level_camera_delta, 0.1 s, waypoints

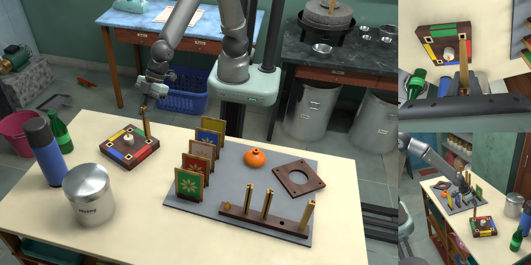R -189 708 875, -31 86 -41, 79 0 -61, 16. Camera 884, 1 67 74, 100 -1 0

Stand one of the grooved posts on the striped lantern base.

R500502501500500500484
